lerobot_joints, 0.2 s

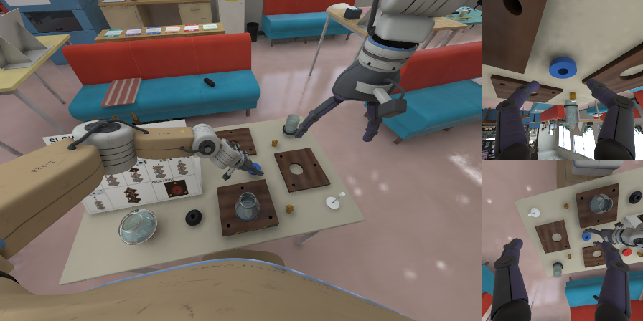R joints 132 20 -105 101 -83 37 78, 369 -179 370, 0 0 -100, 0 100 0, 126, tips 0 -74 146, 0 74 147. L joints 69 7 -98 74 -37 -28 9, 486 -14 60, 42 -38 -82, 67 74 0, 78, tips 0 48 146, 0 -47 147. Torso joints 494. Base. Head 4 54. Camera 96 4 633, 58 4 -81, 7 -100 0
{"right_j1.pos": 131.5, "right_j2.pos": 19.9, "right_j3.pos": -104.7, "right_j4.pos": 100.5, "right_j5.pos": -83.4, "right_j6.pos": 36.8, "right_j7.pos": 77.9, "right_grip.pos": 100, "right_thumb_x.pos": 0.0, "right_thumb_y.pos": -74.4, "right_thumb_z.pos": 146.1, "right_index_x.pos": 0.0, "right_index_y.pos": 73.6, "right_index_z.pos": 146.7, "left_j1.pos": 69.3, "left_j2.pos": 7.3, "left_j3.pos": -98.4, "left_j4.pos": 73.7, "left_j5.pos": -36.7, "left_j6.pos": -27.6, "left_j7.pos": 8.5, "left_grip.pos": 62, "left_thumb_x.pos": 0.0, "left_thumb_y.pos": 48.0, "left_thumb_z.pos": 146.0, "left_index_x.pos": 0.0, "left_index_y.pos": -46.8, "left_index_z.pos": 146.7, "t1.pos": 493.8, "forward.pos": 0.0, "left.pos": 0.0, "turn_left.pos": 0.0, "pan.pos": 4.0, "tilt.pos": 54.0}

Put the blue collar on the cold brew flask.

{"right_j1.pos": 131.5, "right_j2.pos": 19.9, "right_j3.pos": -104.7, "right_j4.pos": 100.5, "right_j5.pos": -83.4, "right_j6.pos": 36.8, "right_j7.pos": 77.8, "right_grip.pos": 100, "right_thumb_x.pos": 0.0, "right_thumb_y.pos": -74.4, "right_thumb_z.pos": 146.1, "right_index_x.pos": 0.0, "right_index_y.pos": 73.6, "right_index_z.pos": 146.8, "left_j1.pos": 68.2, "left_j2.pos": 6.4, "left_j3.pos": -99.3, "left_j4.pos": 71.0, "left_j5.pos": -34.2, "left_j6.pos": -27.0, "left_j7.pos": 6.7, "left_grip.pos": 63, "left_thumb_x.pos": 0.0, "left_thumb_y.pos": 48.4, "left_thumb_z.pos": 146.0, "left_index_x.pos": 0.0, "left_index_y.pos": -47.2, "left_index_z.pos": 146.7, "t1.pos": 493.9, "forward.pos": 0.1, "left.pos": 0.1, "turn_left.pos": 0.0, "pan.pos": 4.0, "tilt.pos": 54.0}
